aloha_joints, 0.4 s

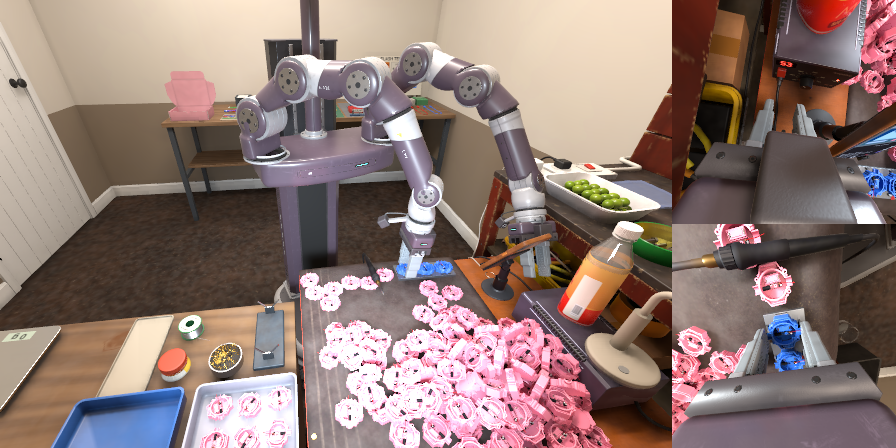R joints -39 52 24 73 -5 34 -29, 411 80 772, -2 -8 -100, -95 30 -1, 46. L joints 25 41 52 54 83 25 -118, 590 331 804, 59 -19 -79, -30 -95 1, 30. Torso joints 688. Base. Camera 889 -354 1303, -76 35 -54, 42 91 0
[0.434, 0.714, 0.899, 0.950, 1.450, 0.440, -2.052, 0.32, -0.679, 0.909, 0.425, 1.281, -0.091, 0.589, -0.509, 0.49, 0.688, 0.000, 0.000, 0.000]

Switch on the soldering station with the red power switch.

[0.434, 0.718, 0.896, 0.949, 1.447, 0.440, -2.049, 0.32, -0.662, 0.892, 0.444, 1.301, -0.034, 0.524, -0.574, 0.46, 0.688, 0.000, 0.000, 0.000]
